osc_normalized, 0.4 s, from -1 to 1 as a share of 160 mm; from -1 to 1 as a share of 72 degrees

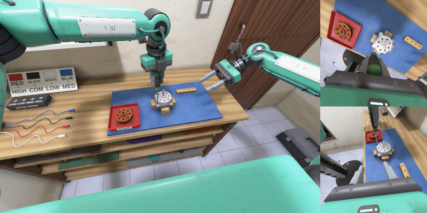R 509 -295 201, -1 82 -58, 100 0 0, 58. L 538 -74 227, -1 0 -100, 31 -95 -1, 29. Base. Head -10 50. Camera 131 -16 548, 63 -11 -77, -17 -98 0

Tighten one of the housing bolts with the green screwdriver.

[0.000, 0.000, 0.000, 0.000, 0.000, 0.000, -0.06, -0.001, 0.003, -0.064, 0.000, -0.004, -0.153, 1.00, 0.000, 0.000, 0.000, 0.000, 0.000]
